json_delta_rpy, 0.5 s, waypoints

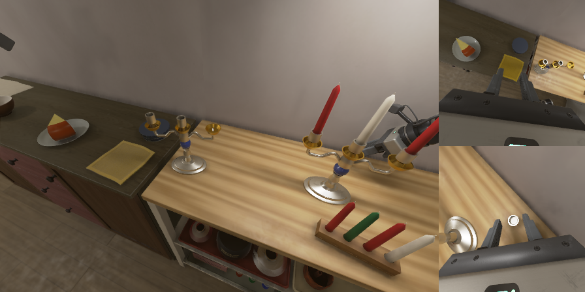R 510 -508 69, 47 32 -83, 56 -83 0, 45. L 519 365 405, 52 -20 -83, -35 -94 1, 36. Base. Head -5 43. Camera 123 -7 484, 73 -6 -68, -8 -100 0

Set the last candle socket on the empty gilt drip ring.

{"right": {"position": {"x": 7.0, "y": 3.3, "z": -38.7}, "rotation": {"roll": -0.3, "pitch": 0.0, "yaw": -0.2}}, "left": {"position": {"x": -0.5, "y": -0.7, "z": 0.2}}, "base": {"forward": 0.0, "left": -0.1, "turn_left": 0.0}}
